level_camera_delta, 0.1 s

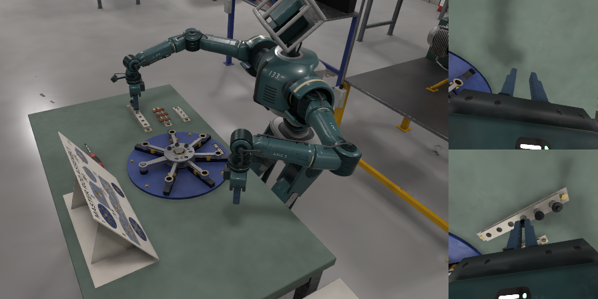R -370 893 1500, -1 100 0, -26 0 97, 8. L 75 815 839, 0 100 0, -8 0 -100, 28. Base. Camera 955, 3 60 80, 100 -4 0

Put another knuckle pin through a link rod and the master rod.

R500494500500500500492 L500500500500500500500 B500500500
